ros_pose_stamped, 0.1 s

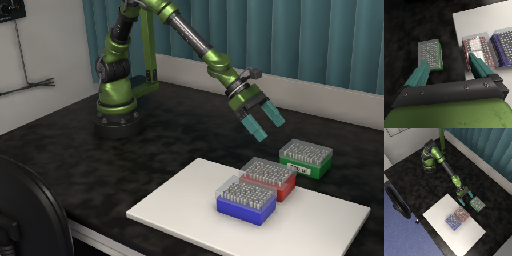R 573 3 139, 73 1 -69, 2 -100 0, 94. Camera 1152 -1085 729, -55 71 -43, 80 59 -4
pose: {position: {x: 0.5727, y: 0.0026, z: 0.1393}, orientation: {x: -0.919, y: -0.011, z: -0.395, w: 0.002}}
gripper: {position: 0.0940}

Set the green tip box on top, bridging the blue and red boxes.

pose: {position: {x: 0.5762, y: 0.0320, z: 0.1360}, orientation: {x: -0.912, y: -0.007, z: -0.409, w: 0.000}}
